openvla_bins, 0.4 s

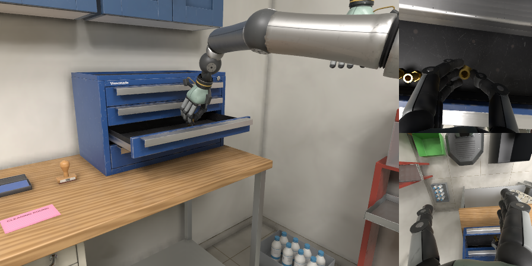R 443 -204 792, -1 97 25, -77 16 -62, 126, tips 0 -75 145, 23 74 147, 0 74 147, -23 74 147. L -28 -55 1071, -28 79 55, 75 -18 64, 17, tips 0 16 145, 23 -12 146, 0 -18 147, -23 -12 146. Camera 409, 1 -97 -25

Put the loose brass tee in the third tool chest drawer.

128 128 128 128 128 128 255 128 128 128 128 128 128 128 128 128 128 128 128 126 147 135 128 128 128 3 128 128 128 128 128 128 128 128 128 128 128 128
